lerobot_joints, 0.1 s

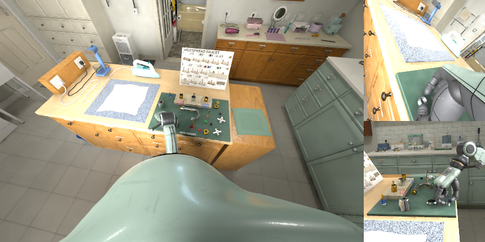R joints 1 5 116 10 -85 -15, 577 47 18, 0 0 -100, 96 28 0, 13, tips 22 33 129, 23 79 131, 8 52 89, -14 48 80. Torso joints 654. Camera 100 -13 762, 55 -10 -83, -18 -98 0
{"j1.pos": 0.9, "j2.pos": 4.7, "j3.pos": 116.0, "j4.pos": 10.2, "j5.pos": -85.0, "j6.pos": -14.8, "grip.pos": 12, "thumb_x.pos": 22.1, "thumb_y.pos": 33.2, "thumb_z.pos": 128.7, "index_x.pos": 23.2, "index_y.pos": 79.1, "index_z.pos": 130.8, "middle_x.pos": 8.0, "middle_y.pos": 52.4, "middle_z.pos": 89.2, "ring_x.pos": -13.6, "ring_y.pos": 48.2, "ring_z.pos": 79.7, "t1.pos": 654.2}

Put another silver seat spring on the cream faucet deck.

{"j1.pos": 0.9, "j2.pos": 4.2, "j3.pos": 115.5, "j4.pos": 10.2, "j5.pos": -84.0, "j6.pos": -14.9, "grip.pos": 12, "thumb_x.pos": 22.1, "thumb_y.pos": 33.6, "thumb_z.pos": 128.8, "index_x.pos": 22.6, "index_y.pos": 78.6, "index_z.pos": 130.6, "middle_x.pos": 8.0, "middle_y.pos": 52.5, "middle_z.pos": 89.3, "ring_x.pos": -13.6, "ring_y.pos": 48.2, "ring_z.pos": 79.6, "t1.pos": 654.2}
